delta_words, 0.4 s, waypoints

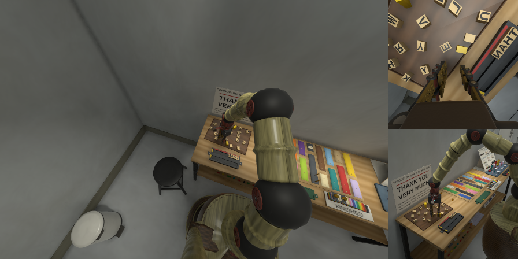R 213 883 482, 1 100 0, 21 -1 -98, 33. Base. Camera 956, 0 84 54, 100 0 0

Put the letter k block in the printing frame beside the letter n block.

R left 43 away 106 ccw 31 B500500500
